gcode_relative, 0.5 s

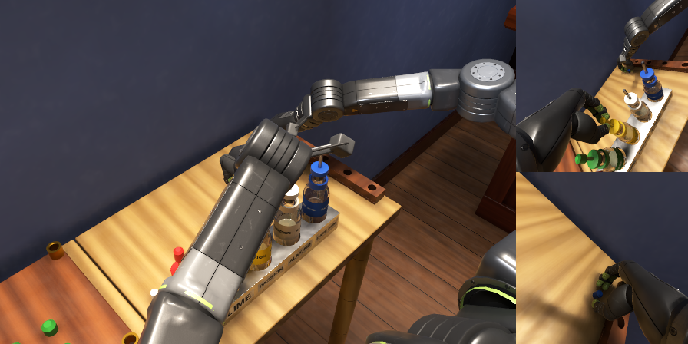R 655 -3 20, 0 0 -100, 95 31 0, 27, tips 15 26 124, 24 68 125, 7 68 125, -9 40 67, -21 39 60. L 406 232 225, 6 -3 -100, -95 29 -6, 5, tips 15 -36 124, 23 -55 125, 6 -57 125, -10 -43 56, -22 -42 51. Base. Camera -27 530 775, 60 -41 -69, -56 -83 0

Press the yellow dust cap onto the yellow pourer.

T1 G91 G1 X-1.2 Y1.3 Z-1.5 A0.0 B0.0 C0.0 S13.2
T1 M100 (thumb) 0.0 8.3 0.2
T1 M100 (index) 0.0 -6.3 0.0
T1 M100 (middle) 0.0 -7.8 0.0
T2 G91 G1 X-0.9 Y-0.1 Z1.7 A0.0 B0.0 C0.0 S8.1
T2 M100 (thumb) -2.9 17.0 5.2
T2 M100 (index) 1.4 -9.9 3.3
T2 M100 (middle) 0.8 -7.7 3.9
